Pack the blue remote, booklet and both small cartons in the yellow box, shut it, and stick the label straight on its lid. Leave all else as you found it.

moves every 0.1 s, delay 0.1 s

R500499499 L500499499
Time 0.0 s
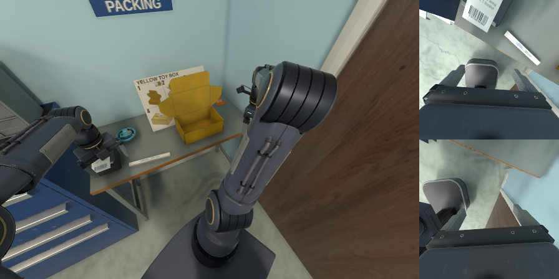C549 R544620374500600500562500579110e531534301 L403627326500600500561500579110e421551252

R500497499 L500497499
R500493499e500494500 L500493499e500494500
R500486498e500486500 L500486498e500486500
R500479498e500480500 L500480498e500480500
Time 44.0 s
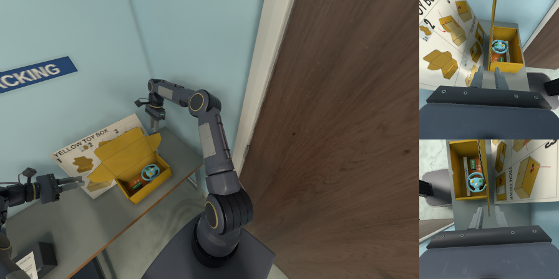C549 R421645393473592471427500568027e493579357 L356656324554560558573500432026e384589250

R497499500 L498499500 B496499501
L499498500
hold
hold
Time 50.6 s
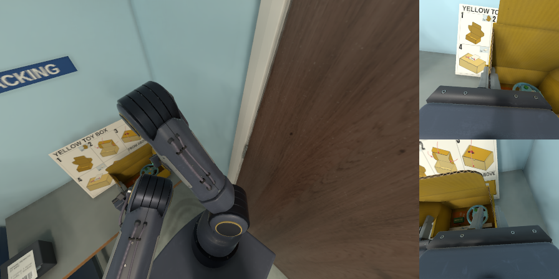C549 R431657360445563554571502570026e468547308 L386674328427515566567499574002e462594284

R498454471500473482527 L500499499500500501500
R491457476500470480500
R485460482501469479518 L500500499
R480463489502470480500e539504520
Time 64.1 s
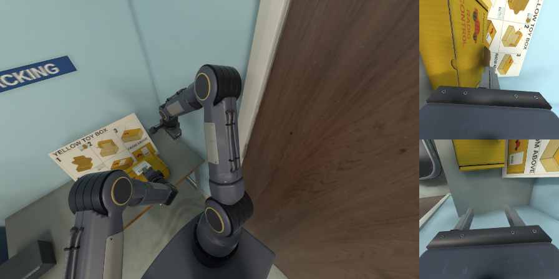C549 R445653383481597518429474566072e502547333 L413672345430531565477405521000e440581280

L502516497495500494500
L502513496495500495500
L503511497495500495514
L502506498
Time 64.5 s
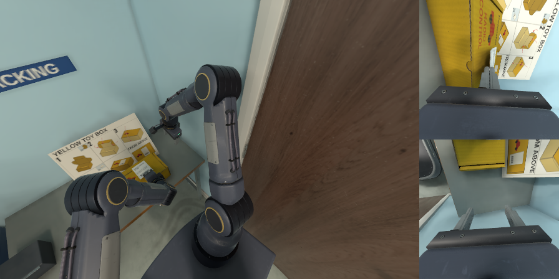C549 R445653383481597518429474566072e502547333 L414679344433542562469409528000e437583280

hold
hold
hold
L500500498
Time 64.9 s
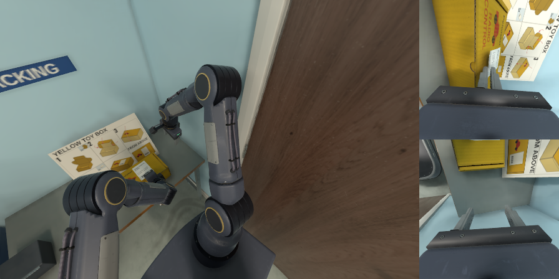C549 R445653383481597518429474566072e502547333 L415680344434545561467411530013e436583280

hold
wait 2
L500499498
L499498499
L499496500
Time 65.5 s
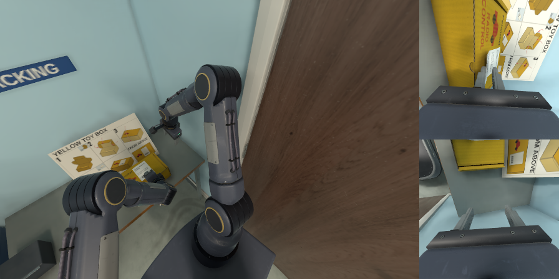C549 R445653383481597518429474566072e502547333 L415680344435545561467411530014e436583280

L499495500
L504493495
L509491490
L513489487
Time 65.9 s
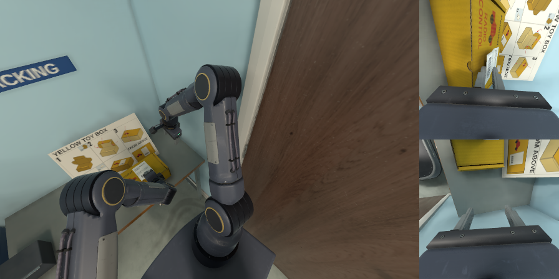C549 R445653383481597518429474566072e503547333 L415678343435545561467411531014e436581280

L515488485e510487496
L514489486
L512490488
L507495492
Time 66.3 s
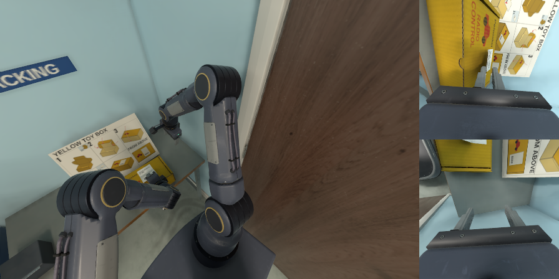C549 R445653384481597518429474566072e502547333 L421674338435545561467411531014e439576278

hold
hold
hold
hold
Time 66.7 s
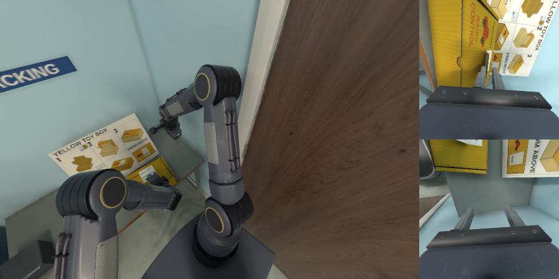C549 R445653384481597518429474566072e502547333 L422674337434545561467411531014e440575277

R496502492498501498493 L501501499
R491505484496502497476 L501504498
R484510474494503494500 L501505497
R481513468492504492460 L501505497
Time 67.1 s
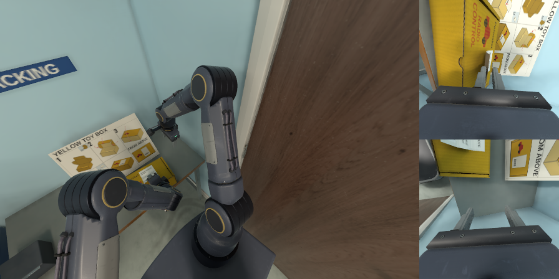C549 R443655380484598515430478568066e500548333 L422675337435545561467411531014e440576278

R477515462490504491470 L501506497
R476516460489505491467 L501506497
R476516461490505491500 L501505498
R477516462490505491484 L501504498
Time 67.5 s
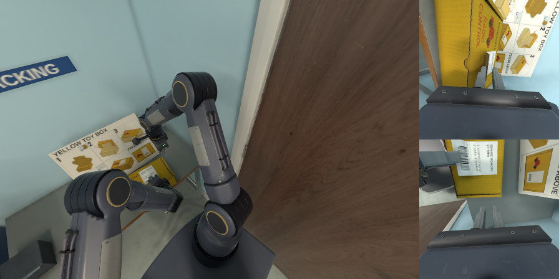C549 R433662364498600501433498574012e488551334 L423677336435545561467411531014e441578279

R477517465492504492500 L501503498
R478518469494503494500
R479520474496502497500
R480521480
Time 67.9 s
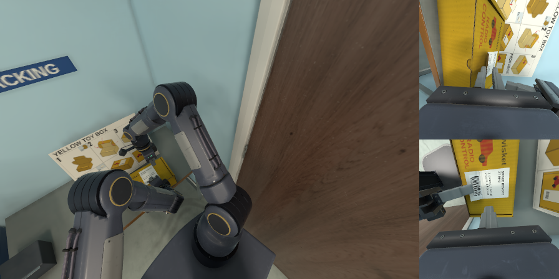C549 R424669351508599490438513577000e475558334 L423679336434545561467411530014e442579280

R481522483
R483521486
R489519489
R495515495500500500500
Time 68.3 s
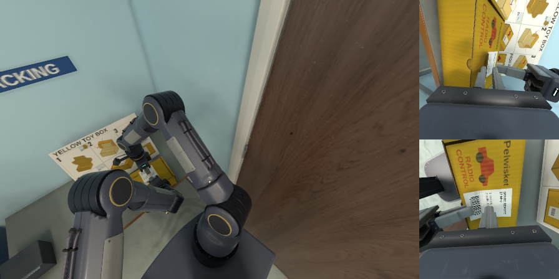C549 R417679344509599489438514577000e466565333 L423679336434545561467411531014e442579280

R499511498
R500510499
R500506499
L501499498
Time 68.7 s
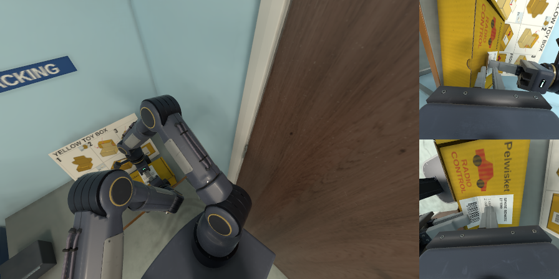C549 R416683344509599489438514577000e463569334 L423679336434545561467411530014e442579280

L503497496
L505495493
L507494492
L509494491
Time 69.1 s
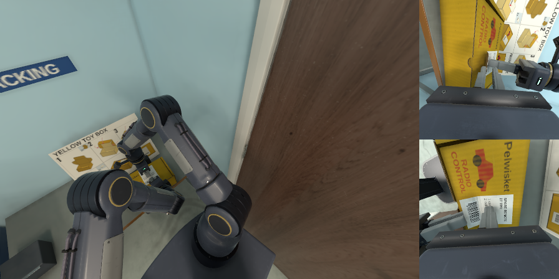C549 R416683344508599489438514577000e463569334 L425677334435545561467411530014e442579279

L508493492
L507494493
L504496495
hold
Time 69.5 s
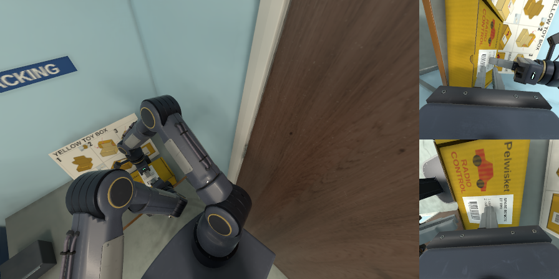C549 R416683344508599489438514577000e463569334 L428675332435545561467411531014e443576279

hold
hold
R500496500 L495496493501499499500
R498490502 L489492488502497496521
R492490508 L483488483504492492500
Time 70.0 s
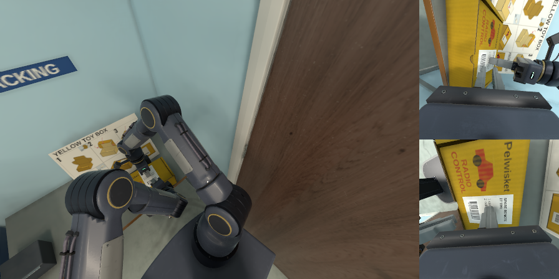C549 R416683344509599489438514577000e463569334 L427675331434545561466411530014e443575278

R488496513 L482487481506488487540
R491504511 L483490480508486485540
R496509505 L485495480509486484540
R499507500 L489501479508486485540
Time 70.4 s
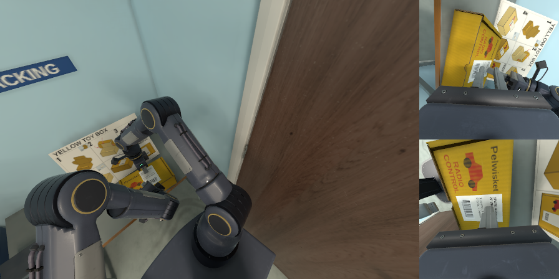C549 R412682349509599489438514577000e462571335 L421670324434551555449416516029e434569272

R500501499 L493506479508485485540
R502494496 L498512481508485485533
R506489492 L501515484509485484500
R514490482 L503517487509486484500
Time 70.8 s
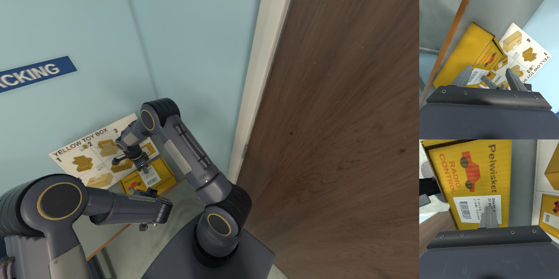C549 R412683349509599489438514577000e462572335 L418673316435559548430428494086e426568269

R522495472 L506518490508486484500
R525499468 L509518495508486485500
R523500470 L511518499508485484500
R515506481 L512516504508486484500
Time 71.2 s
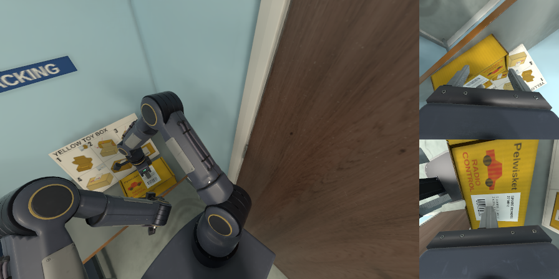C549 R420680339508599489438514577000e466564332 L420680312440568543420448471090e420572270

R507511491 L513515508508486485500
R502510496 L514514510509486485500
R500502499 L515514511509486484500
R500491499 L516514513509486484500
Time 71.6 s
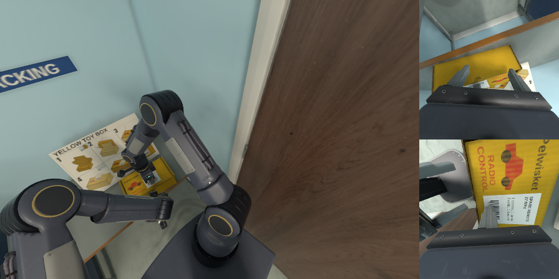C549 R424684334509599489438514577000e466563331 L425687315447575540419471449090e416579272

R501482500500500500520 L517515514508486485500
R501472503 L515514513507488487500
R501466507500500500530 L513512511506491489500
R501469508 L504507510503495494500
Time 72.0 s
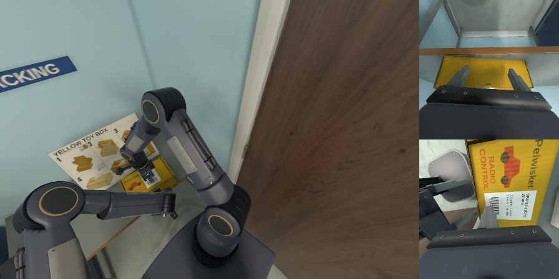C549 R424676335508599489438514577000e471558330 L432694322457581539429496430090e412588274

R502476506500500500534 L495502510
R507484507e509492497 L489499510
R512486509500500500521 L487499511
R521483514 L487499511
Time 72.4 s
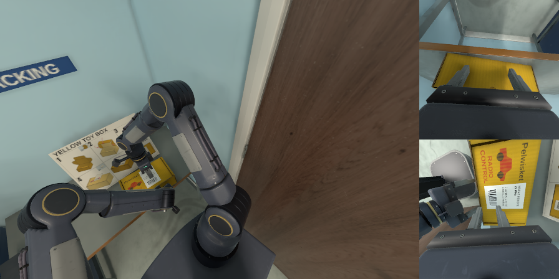C549 R425667338508599489438514577034e475554329 L431695325459582539431500428090e411589274

R527478520500500500511 L488499511
R532475524 L488499512
R534474526500500499510 L487499512
R533474525 L488499510
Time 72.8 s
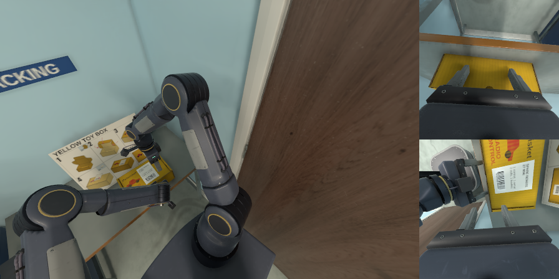C549 R435659347508599489438514577056e485549329 L425695331459582539430500428090e409589273

R531475523500500500504 L490498508
R524480517 L499494500
R517487511 L508488490
R508493505 L510478482
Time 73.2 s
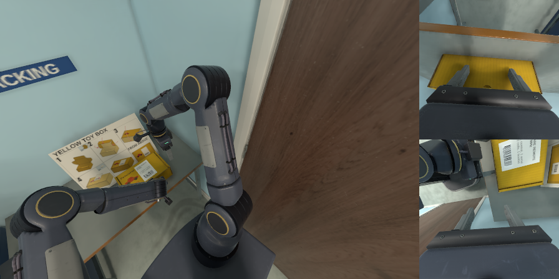C549 R447649356508599489438514577070e496545328 L422694334459582539431500428090e408589272

R503497501 L506469478
L497460477
L490457478
L486456479
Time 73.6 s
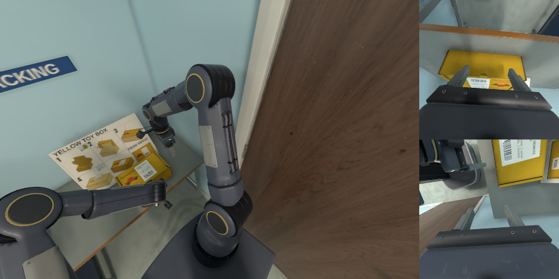C549 R449648358508599489438514577070e498545328 L424682326459582540430500428090e407578266

L486458480
L489466483
L493475488
L496487493
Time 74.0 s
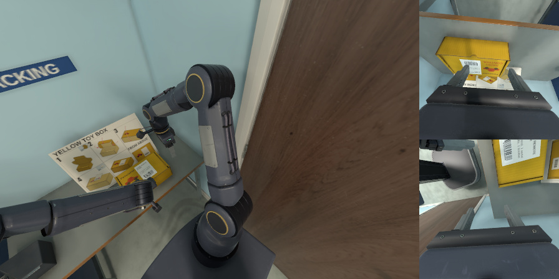C549 R450648358508599489438514577070e498545328 L419666318459582540430500428090e403564253

hold
hold
hold
hold
